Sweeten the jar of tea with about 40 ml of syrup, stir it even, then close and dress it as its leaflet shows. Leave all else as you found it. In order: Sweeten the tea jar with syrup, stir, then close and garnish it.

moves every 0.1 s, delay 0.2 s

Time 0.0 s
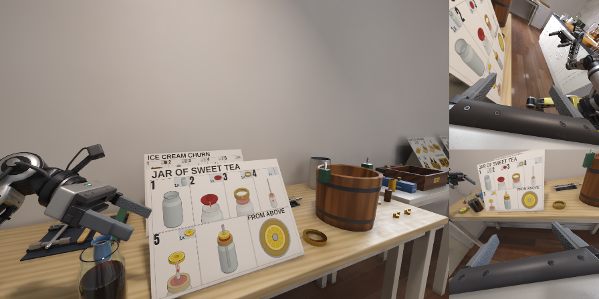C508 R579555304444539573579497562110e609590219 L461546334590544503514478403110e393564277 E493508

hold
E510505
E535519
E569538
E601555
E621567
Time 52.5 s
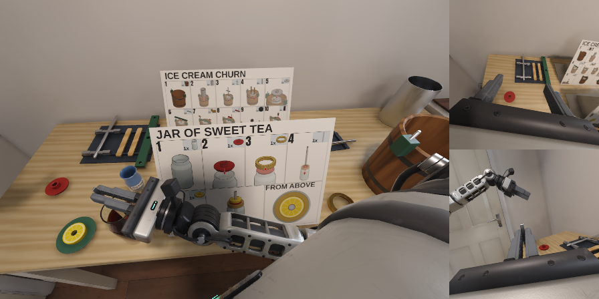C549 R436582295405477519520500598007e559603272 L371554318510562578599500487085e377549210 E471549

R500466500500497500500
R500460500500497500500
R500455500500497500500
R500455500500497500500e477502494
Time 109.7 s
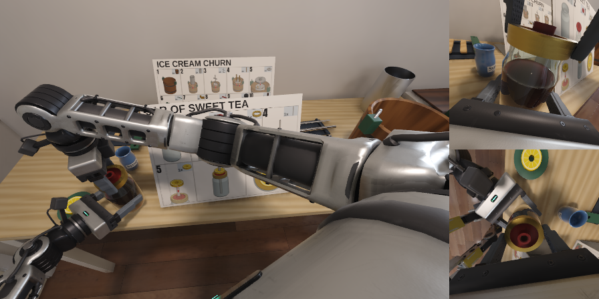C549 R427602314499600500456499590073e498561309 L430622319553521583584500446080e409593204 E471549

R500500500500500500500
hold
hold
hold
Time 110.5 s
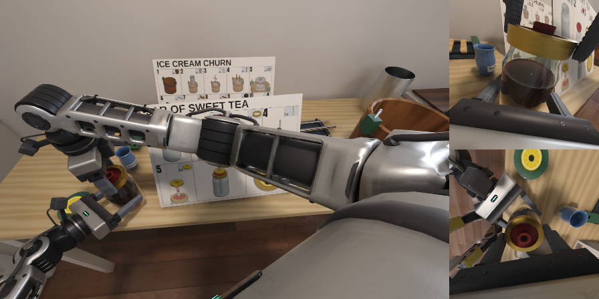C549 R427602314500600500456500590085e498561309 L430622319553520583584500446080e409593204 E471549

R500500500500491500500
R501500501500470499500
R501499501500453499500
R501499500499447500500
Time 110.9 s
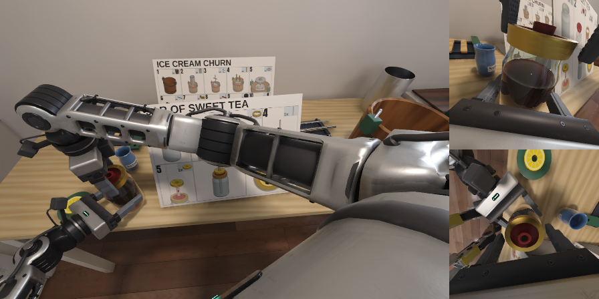C549 R427602314500600500447500585085e498561309 L430622319552520583585500447080e409593204 E471549

R500500500499445500500
R500500500500445500500e501490507
R500500500500445500500
R500500500500445500500
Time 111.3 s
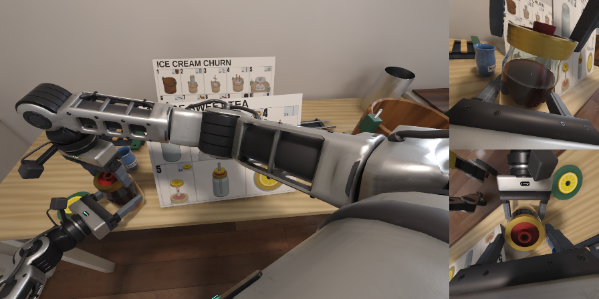C549 R427602314500600500403500523085e498558311 L430622319552520583585500447080e409593204 E471549

R500500500500445500500
R499499500500446500500
R500500500500446500500
R500500500500445500500
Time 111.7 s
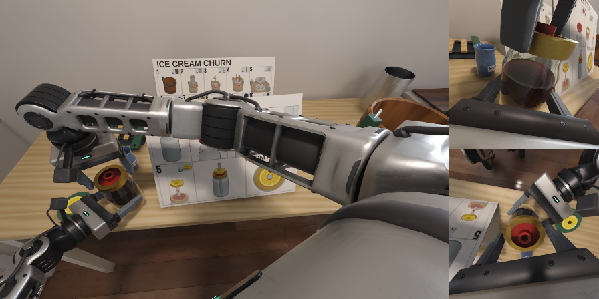C549 R427602315500600500416500446085e499555314 L430622319552520583585500447080e409593204 E471549

R500500500500445500500e501491505
R500500500500445500500
R500500500500445500500
R500500500500445500500
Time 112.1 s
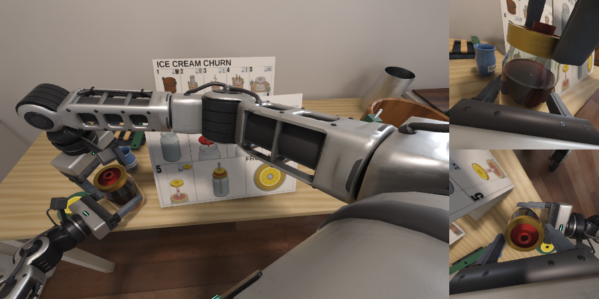C549 R427602314500600500481500402085e499552315 L430622319552520583585500447080e409593204 E471549

R500500500500445500500
R500500500500445500500
R500499500501445500500e500492503
R500500500501446500500
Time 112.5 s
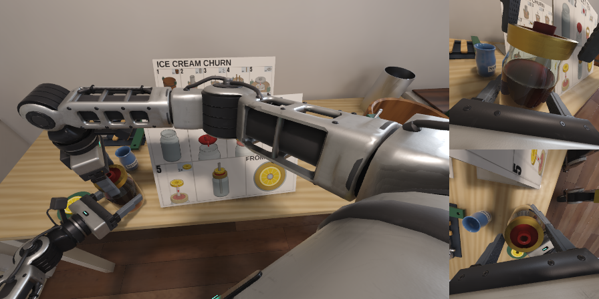C549 R427602314500600500558500418085e500550317 L430622319552520583585500447080e409593204 E471549

R500500499500446500500
R500500500500445500500
R500500500500453500500
R500500500500474500500
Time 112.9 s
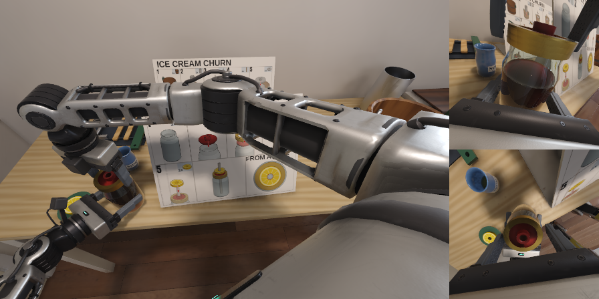C549 R427602314499600500599501485085e500548317 L430622319552520583585500447080e409593204 E471549

hold
hold
R500500500500500500483
hold
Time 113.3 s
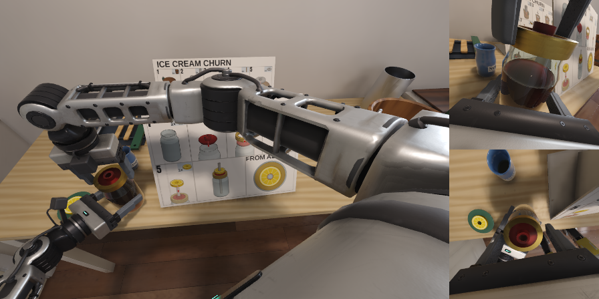C549 R427602314499600500598501518085e500547318 L430622319552520583585500447080e409593204 E471549

hold
hold
R501500500500508499492
R501500500500527499500
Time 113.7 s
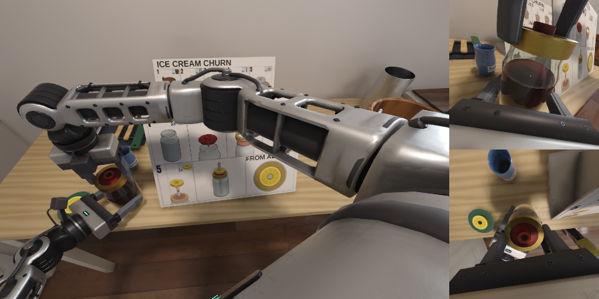C549 R427602314499600500598501518073e500547318 L430622319552520583584500446080e409593204 E471549

R501501500500544500500e500501500
R501501500500551500500
R501501500500551500500
R501501500500551499500
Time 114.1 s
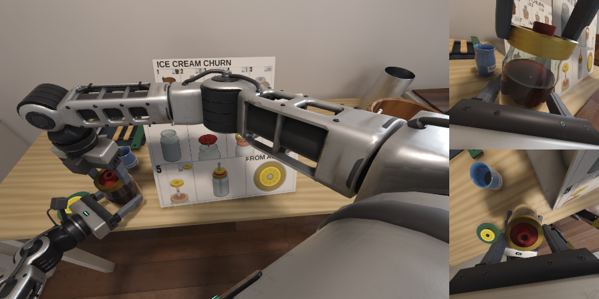C549 R427602314499600500597501475073e500547317 L430622319552520583584500446080e409593204 E471549

R501501500500551499500
R501501500500551500500
R501501500500551500500e500503499
R501501501500551500500
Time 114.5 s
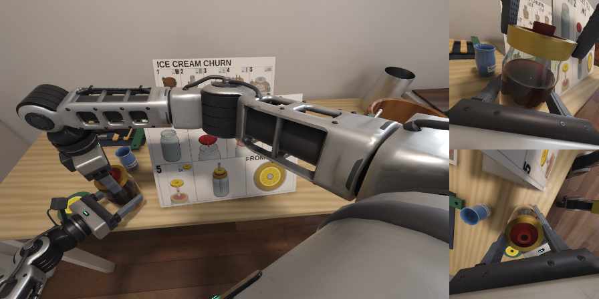C549 R427602314500600501554501416073e500550317 L430622319552520583584500446080e409593204 E471549

R501501500500551500500
R501501500500551500500
R501501500500551500500
R501501500500551500500
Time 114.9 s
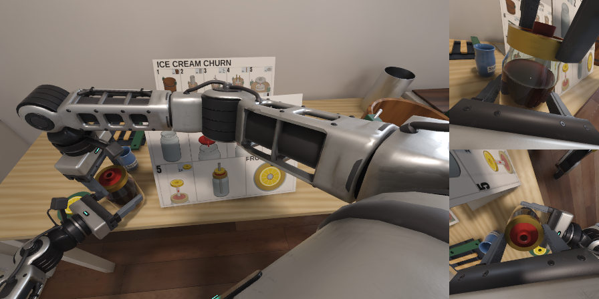C549 R427602314500600500482500402073e500551316 L430622319552520583584501446080e409593204 E471549

R501501500500551500500e499504498
R501501500500551500500
R501501500500551500500
R501501500500551499500
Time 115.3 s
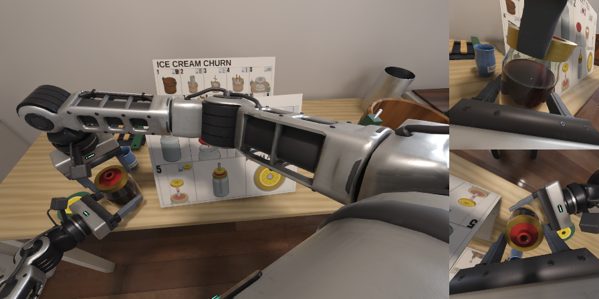C549 R427603314500600500420500440073e499554314 L430622319552520583584501446080e409593204 E471549

R501501500500543499500
R501501500500524500500
hold
hold
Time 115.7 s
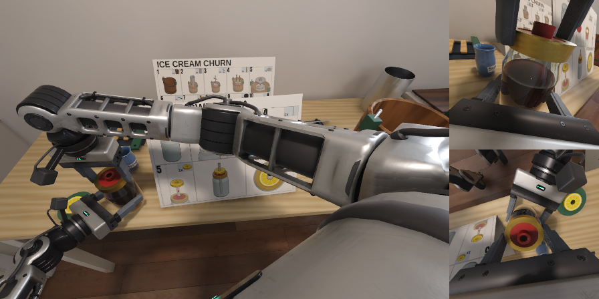C549 R427603314500600500400500501073e499557313 L430622319553520583584500446080e409593204 E471549

hold
hold
hold
R501500500500505499500
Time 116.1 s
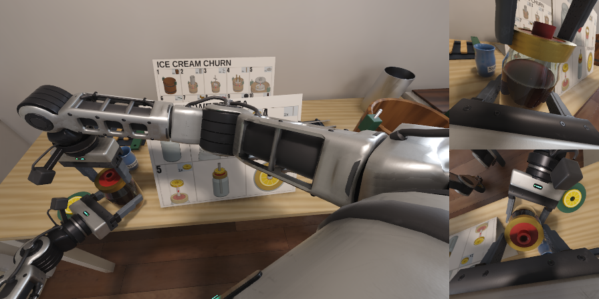C549 R427603314500600500400500503073e499557312 L430622319552520583584500446080e409593204 E471549

R501500500500511499500
R501500500500513500500
R501500500500513500500
R501500500500513499500
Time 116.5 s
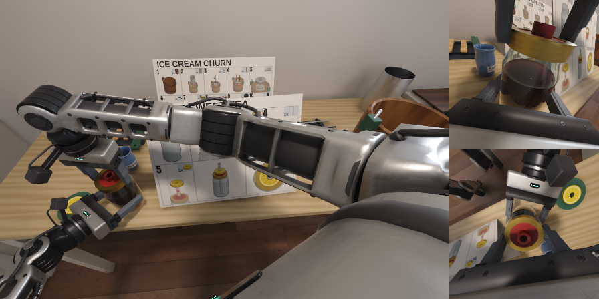C549 R427603314500600500401500513073e499557312 L430622319552520583584500446080e409593204 E471549

R501500500500514499500
R501500500500513500500
R501500500500513500500e500500501
R501500500500513499500
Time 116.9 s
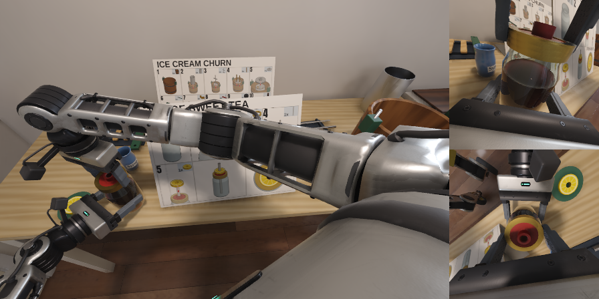C549 R427603314500600500405500532073e499558311 L430622319552520583584500446080e409593204 E471549

R501500500500513499500
R501500500500513500500
R501500500500514500500
R501500500500514500500
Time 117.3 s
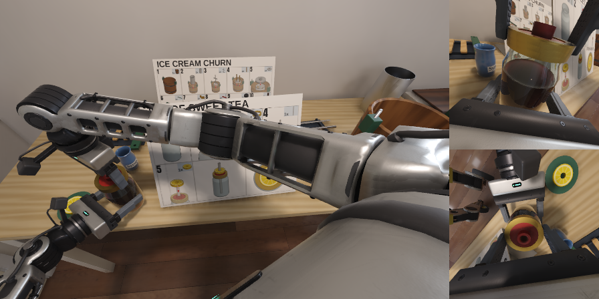C549 R427603314500600500413500550073e498559311 L430622319552520583584500446080e409593204 E471549

R501500500500513499500
R501500500500513499500
R501500500500513500500
R501500500500513500500
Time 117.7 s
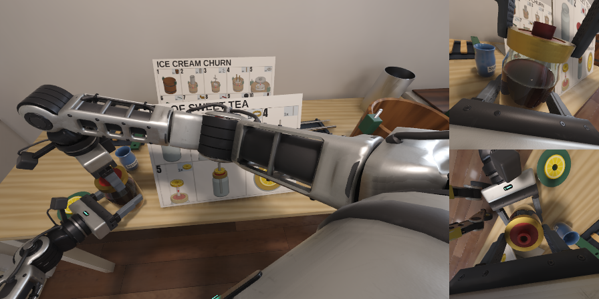C549 R427603314500600500425500566073e498560311 L430622319552520583584500446080e409593204 E471549

R501500500500513500500
R501501500500514499500
R500500500500500500500 L500500500500500500500
hold
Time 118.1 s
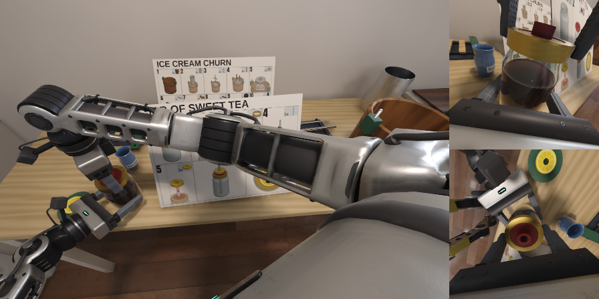C549 R427603314500600500436500577073e498561310 L430622319554520582584500445080e409593204 E471549

hold
hold
hold
hold
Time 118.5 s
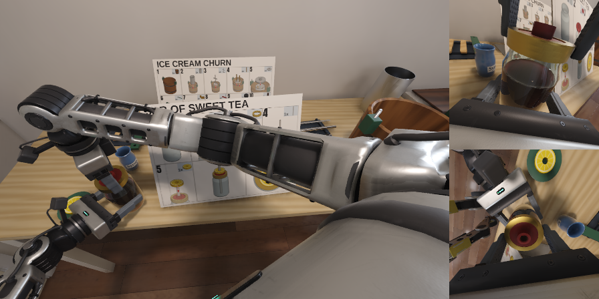C549 R427603315500600500437500578073e498561310 L430622319553520583584500446080e409593204 E471549

hold
hold
R500500499500500500500
R500500500500502500500
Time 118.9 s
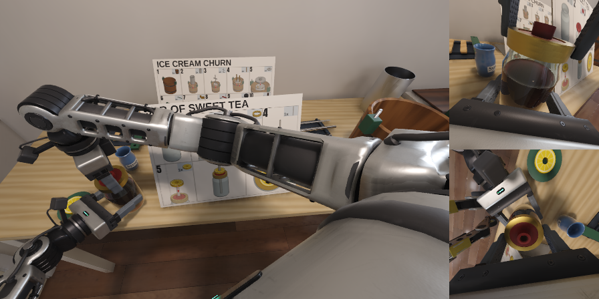C549 R427603315500600500437500578073e498561310 L430622319553520583584500446080e409593204 E471549

R500500500500504500500
R500500500500505500500
R500500499500506501500
R500500499500506501500
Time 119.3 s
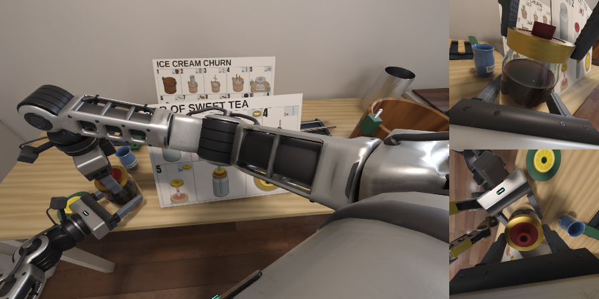C549 R427603314500600500439500579073e498561309 L430622319555520581583500444080e409593205 E471549

R499500500500506500500
R499500500500506500500
hold
R500499500500504500500
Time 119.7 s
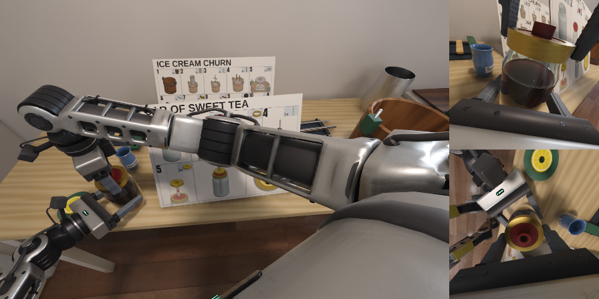C549 R427603314500600500442500582073e498561309 L430622319556520581582500443080e409593205 E471549

R500499500500504500500
R500500500500504500500
R501500500500504500500
R501500501500505500500
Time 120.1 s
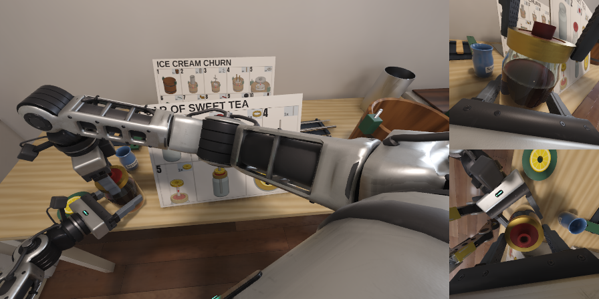C549 R427603314500600500444500583073e498561309 L430622319556520581582500443080e409593205 E471549

hold
R500500500500504500500
R500500500500504500500
R500500500500504500500
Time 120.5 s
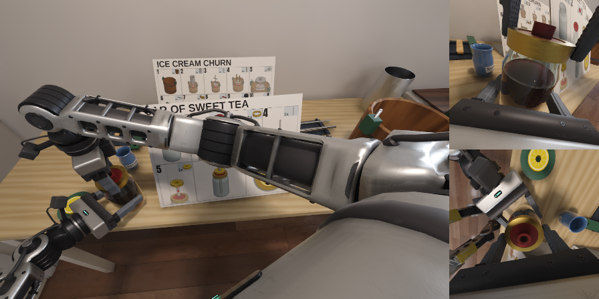C549 R427603314500600499447500585073e498562309 L430622319555520581582500443080e409593205 E471549

R500500500500505500500
R500500500500506500500
R500500500500507500500
R500500500500507500500
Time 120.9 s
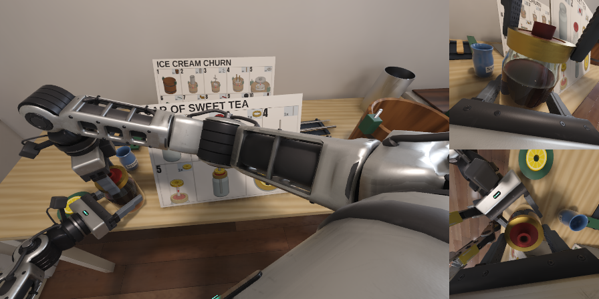C549 R427603314500600499450500587073e498562309 L430622319555520581583500444080e409593205 E471549

R500500500500506500500
R500500500500506500504
R500500500500506500500
R500500500500506500500
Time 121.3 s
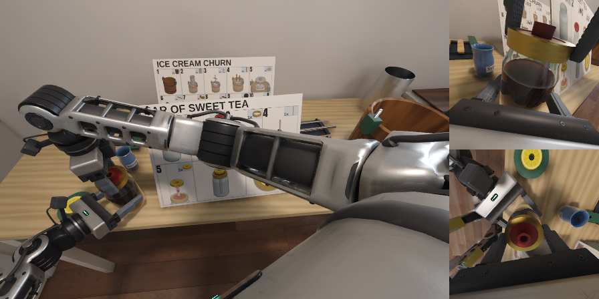C549 R427603314500600500457500590072e498562309 L430622319555520581583500444080e409593205 E471549

R499500500500505500500
R499500500500505500500
hold
R500500500500500500500 L500500500500500500500
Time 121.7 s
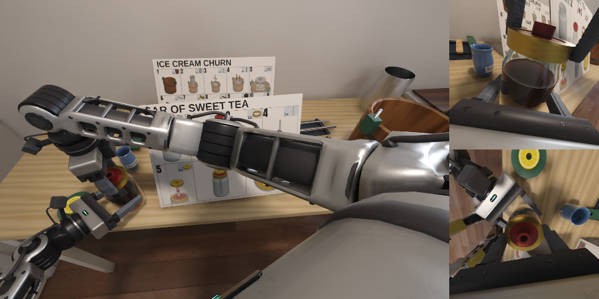C549 R427603314500600500460500592072e498562308 L430622319556520581582500443080e409593205 E471549

hold
hold
hold
hold
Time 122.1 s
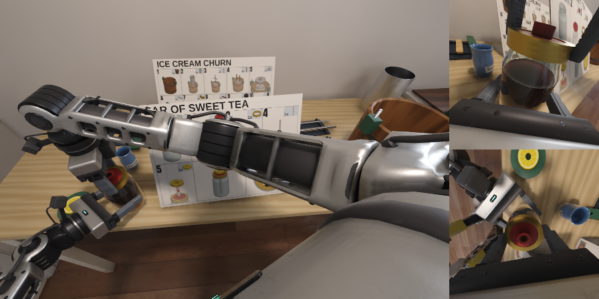C549 R427603314500600500461500592072e498562308 L430622319556520580582500443080e409593206 E471549

hold
hold
hold
R500500500500499500520 L500500500500500500522
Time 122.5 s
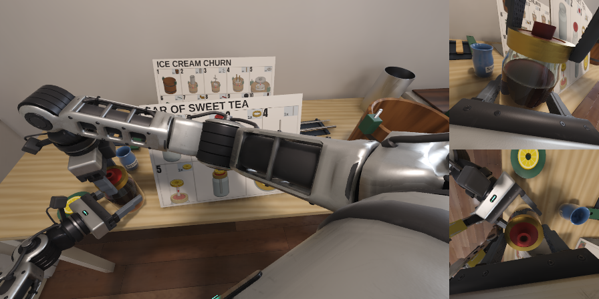C549 R427603314500600500461500592072e498562308 L430622319556520580582500443080e409593205 E471549

hold
R500500500500500500500
hold
R500498500 L499500498
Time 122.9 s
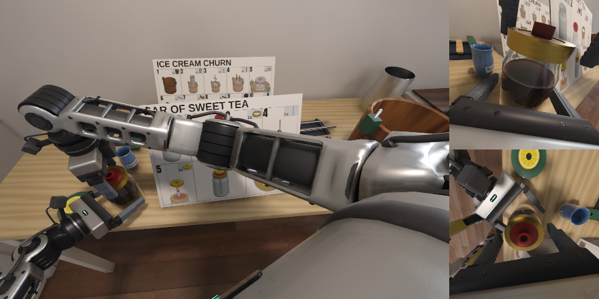C549 R427603314500600500460500592092e498562308 L430622319556520581582500443102e409593205 E471549

R500490500 L495497492
R501481500 L490494484
R504473502500497500500 L486489478
R510468505500494500500e505484515 L485485476
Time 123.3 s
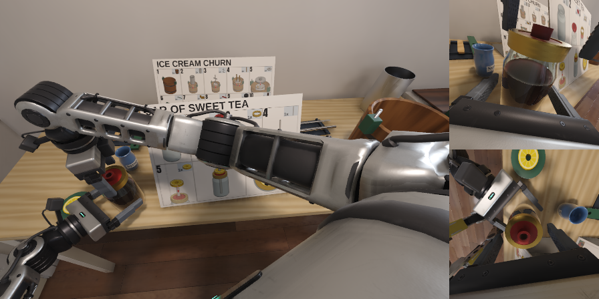C549 R427601314500600499461500592092e498562308 L429622318556520580582500443102e408592204 E471549

R518465510500489500500e515477526 L486479478
R526465514500485500460e524473532 L489476481
R532467518500481500460e531470534 L491477486
R536468520500479499460e535467532 L493482490
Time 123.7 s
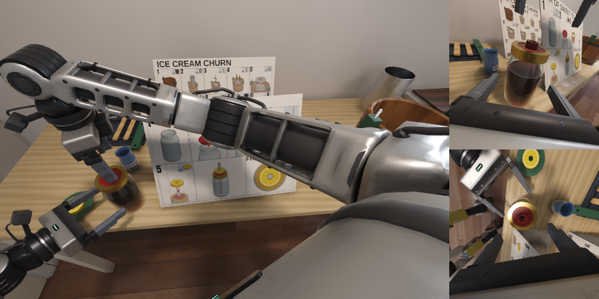C549 R433586317499600500450500587092e501555315 L423614307556520581582500443102e404588194 E471549

R538470521499478499473e538464529 L497490495
R538471522499477500500e540461525
R539474525499477500500e541462520 L500500500
R540476526500477499500e543464515 Le500500500
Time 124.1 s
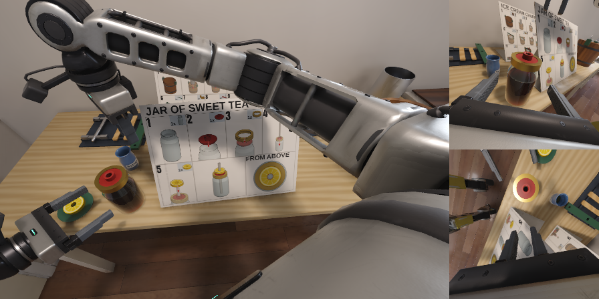C549 R448573326500600500426500567026e515542328 L421608303556520580582500443102e400583189 E471549

R541480527500477499500e545467510
R542482527499476500500e544470506
R542486528499476500500e541482503
R542491529500476500500e539493501
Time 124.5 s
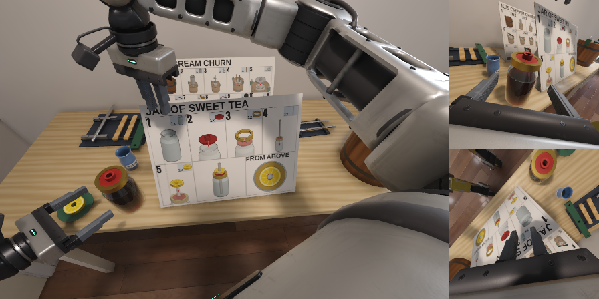C549 R465564337500600500408500539026e533527335 L421608303556520580582500443102e400583189 E471549

R543496530500475499500
R543499530500475499500
R543504530500475500500
R543507529500475500500
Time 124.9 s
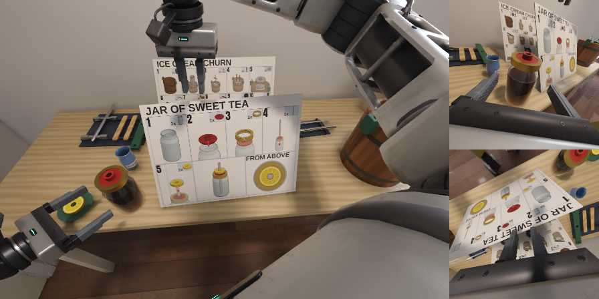C549 R483560349500600500400500503026e550522336 L420608303556520580582500443102e400583189 E471549

R543512528500476499500
R542515527500476499500
R542519526500476500500
R541521525501476500500
